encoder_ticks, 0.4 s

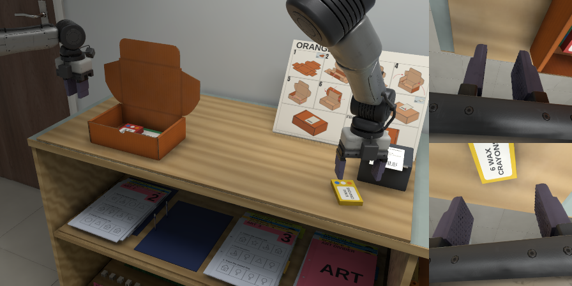R joints -40 58 3 81 67 -48 -36, 160 -636 898, 0 0 -100, 39 -92 0, 75. L joints -26 23 -25 124 8 -91 33, 186 196 939, 0 0 -100, 0 -100 0, 32. Torso joints 607. Base. Camera -733 -668 1404, 81 36 -47, 41 -91 2
1588,2713,2086,2965,2810,1500,1638,75,1749,2311,1765,3463,2134,1013,2421,32,607,0,0,2048

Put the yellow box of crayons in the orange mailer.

1729,2647,1995,2843,2777,1510,1582,75,1749,2311,1765,3463,2134,1013,2421,32,607,0,0,2048
